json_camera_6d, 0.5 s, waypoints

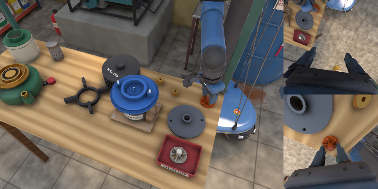R 268 8 826, 21 54 82, -35 -74 58, 37. L 377 -1 469, 4 60 80, 99 10 -13, 94. Base. Camera 716, -4 -60 -80
{"right": {"position": [0.268, 0.008, 0.826], "rotation": [-0.915, 0.401, -0.034, -0.346, -0.741, 0.576], "gripper": 0.037}, "left": {"position": [0.377, -0.001, 0.469], "rotation": [0.153, -0.793, 0.590, 0.987, 0.096, -0.127], "gripper": 0.094}, "base": [0.000, 0.000, 0.000]}

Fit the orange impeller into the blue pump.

{"right": {"position": [0.268, 0.014, 0.834], "rotation": [-0.916, 0.400, -0.035, -0.345, -0.740, 0.577], "gripper": 0.001}, "left": {"position": [0.377, -0.001, 0.469], "rotation": [0.153, -0.792, 0.590, 0.987, 0.096, -0.127], "gripper": 0.094}, "base": [0.000, 0.000, 0.000]}
